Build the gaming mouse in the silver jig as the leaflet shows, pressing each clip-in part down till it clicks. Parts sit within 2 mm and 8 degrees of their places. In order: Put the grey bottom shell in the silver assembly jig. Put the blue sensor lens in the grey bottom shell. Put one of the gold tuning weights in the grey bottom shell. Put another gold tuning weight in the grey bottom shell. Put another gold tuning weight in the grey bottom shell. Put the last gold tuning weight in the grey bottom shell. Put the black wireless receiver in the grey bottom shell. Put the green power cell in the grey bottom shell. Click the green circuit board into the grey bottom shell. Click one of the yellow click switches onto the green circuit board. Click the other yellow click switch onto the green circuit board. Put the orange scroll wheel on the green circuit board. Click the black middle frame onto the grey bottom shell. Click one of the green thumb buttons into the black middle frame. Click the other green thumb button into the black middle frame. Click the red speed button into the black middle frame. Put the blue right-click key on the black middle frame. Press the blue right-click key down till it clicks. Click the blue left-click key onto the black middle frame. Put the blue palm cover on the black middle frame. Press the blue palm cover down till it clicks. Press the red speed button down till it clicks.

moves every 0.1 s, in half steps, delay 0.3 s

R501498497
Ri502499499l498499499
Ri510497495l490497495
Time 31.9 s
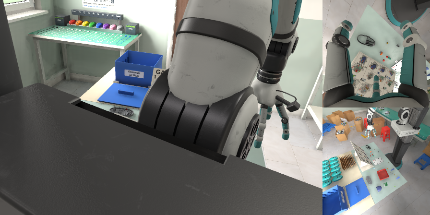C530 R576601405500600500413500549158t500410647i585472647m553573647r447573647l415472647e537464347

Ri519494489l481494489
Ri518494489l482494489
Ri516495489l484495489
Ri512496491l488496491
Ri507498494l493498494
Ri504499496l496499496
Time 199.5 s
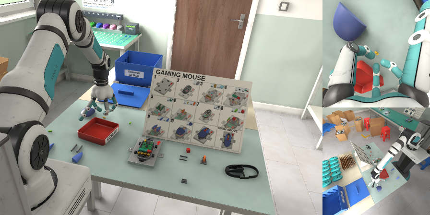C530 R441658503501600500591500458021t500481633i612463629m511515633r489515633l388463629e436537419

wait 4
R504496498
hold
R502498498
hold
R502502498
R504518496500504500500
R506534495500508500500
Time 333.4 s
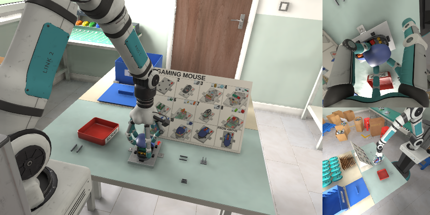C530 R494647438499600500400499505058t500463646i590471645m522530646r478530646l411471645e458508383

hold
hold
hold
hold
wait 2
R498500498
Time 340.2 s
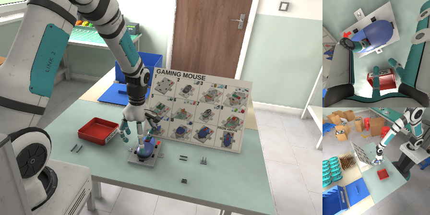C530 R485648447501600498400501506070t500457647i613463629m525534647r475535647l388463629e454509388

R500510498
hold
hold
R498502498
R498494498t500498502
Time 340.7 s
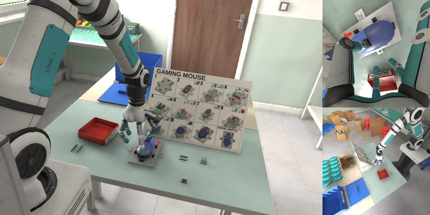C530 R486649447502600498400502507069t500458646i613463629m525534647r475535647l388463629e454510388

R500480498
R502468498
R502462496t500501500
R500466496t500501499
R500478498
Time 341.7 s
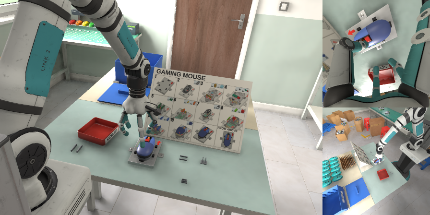C530 R485640447501600498400501506070t500457647i613463629m525534647r475535647l388463629e452506383

hold
R517490488500498500500t500497500m502503500r498503500
R538482478500494500500t500494500m504506500r496505500
R565484464500486500500t500491500m506508500r494508500
R588492454500480500500t500489500m506509500r493509500
R598496447500474500500t500490500m506508500r494508500
R598498447500472500500t500494500
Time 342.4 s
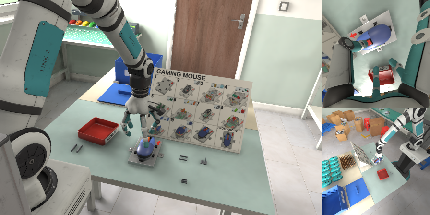C530 R491638444501600498400501503078t500453647i613463629m528538647r473538647l388463629e455505380

R590500452500476498500
R576504457500480498500
R555508469500488498500
R534512479500494498500
R515508491
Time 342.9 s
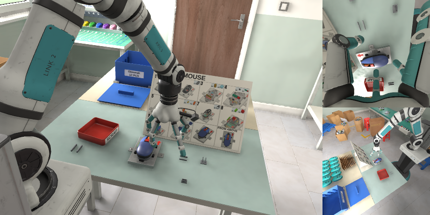C530 R517638431501600499402500479099t500442647i613463629m534547647r466546647l388463629e465508376

R504502496
hold
hold
hold
hold
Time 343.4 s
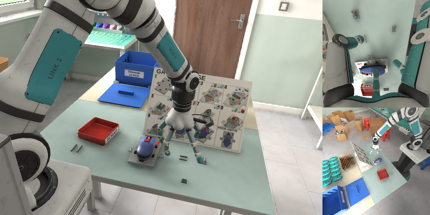C530 R524640427501600499403501475099t500442647i613463629m534547647r466546647l388463629e468509376

hold
hold
hold
hold
hold
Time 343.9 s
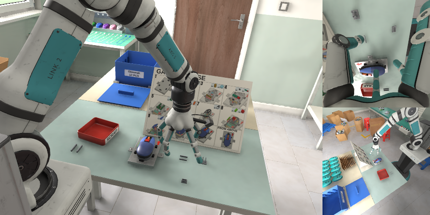C530 R524640427502600499403501475099t500442647i613463629m534547647r466546647l388463629e468509376

hold
hold
hold
hold
hold
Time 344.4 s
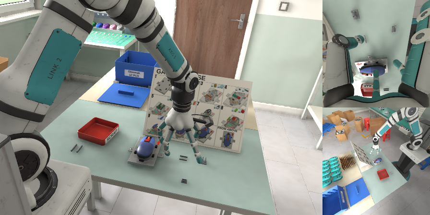C530 R524640427502600499403501475099t500442647i613463629m534547647r466546647l388463629e468509376

done
